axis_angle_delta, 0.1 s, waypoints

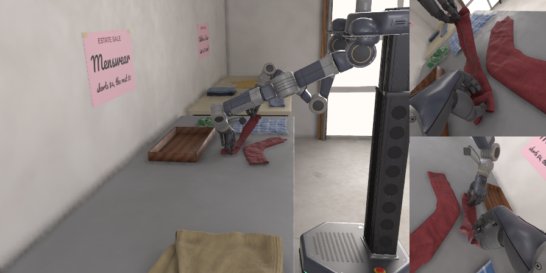R 484 -148 898, 2 2 -100, 68 73 3, 0, tips 15 49 120, 22 59 126, 3 57 125, -13 51 122, -28 54 109. L 593 41 776, 0 -2 -100, 17 99 -2, 32, tips 15 -26 123, 21 -72 125, 4 -74 125, -13 -71 122, -28 -73 109. Base. Camera 422 1674 1357, 17 -94 -30, -99 -16 -5

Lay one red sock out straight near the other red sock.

right position: 0.0 0.0 -0.1; rotation: 0.32 -0.40 0.86 0.5; thumb: 0.6 3.0 -2.0; index: -0.3 -2.5 -1.3; middle: 0.2 -1.2 -0.6; ring: 0.0 0.0 0.0; little: 0.0 0.1 0.0
left position: -0.2 -0.1 -0.1; rotation: -0.86 0.13 0.50 0.6; gripper: 3.1; thumb: 0.0 0.0 0.1; index: 0.0 0.1 0.0; middle: 0.0 0.2 0.0; ring: 0.0 0.3 0.0; little: 0.0 0.2 0.0
base: 0.0 0.0 0.0
